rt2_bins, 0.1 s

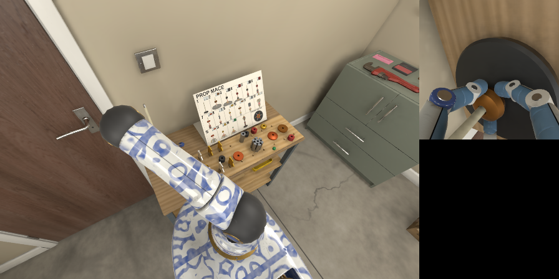R 582 70 41, 52 -13 -85, -59 66 -46, 33, tips 0 -11 148, 9 11 147, -41 25 147. Base. Head -29 54. Camera 4 116 867, 51 -28 -81, -48 -88 0

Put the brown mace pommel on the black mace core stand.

0 128 128 128 128 128 128 224 128 128 128 128 128 128 128 128 128 128 128 128 128 128
